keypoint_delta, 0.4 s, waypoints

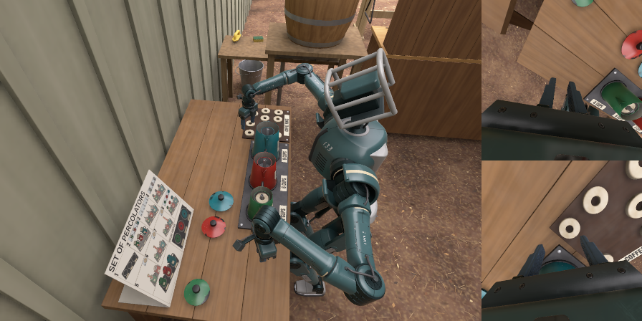R 42 1014 1261, 0 100 0, 66 0 75, 69. L 69 881 426, -1 100 0, -25 0 97, 24. Base. Camera 1103, 0 72 69, 100 0 0

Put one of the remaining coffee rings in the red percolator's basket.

R518539603500501503503499501 L500500500 B500500500
